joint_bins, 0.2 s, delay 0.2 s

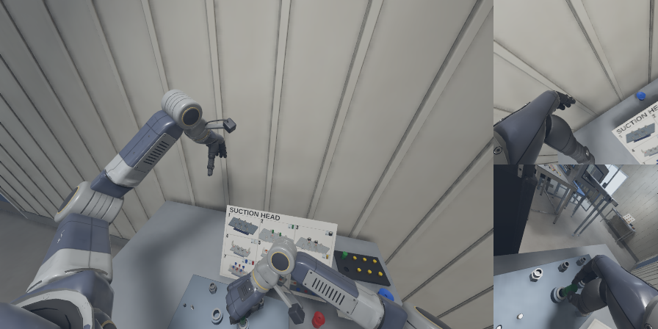R joints 17 49 -85 95 81 -76 -58, 275 76 153, -2 2 -100, -63 78 3, 4, tips 15 34 123, 16 60 125, 7 45 63, -10 42 56, -22 42 51. L joints 44 89 -51 87 62 -98 32, 563 243 467, 0 0 -100, -100 0 0, 96, tips 15 12 123, 21 -106 124, 4 -106 125, -13 -107 122, -28 -104 102. Torso joints 735. Base. Camera 121 24 768, 82 21 -54, 25 -97 0

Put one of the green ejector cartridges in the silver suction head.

129 126 127 126 127 129 126 0 128 128 128 128 128 128 128 128 128 128 128 128 128 128 128 128 128 128 128 128 128 128 255 128 128 128 128 128 128 128 128 128 128 128 128 128 128 128 128 128 128 128
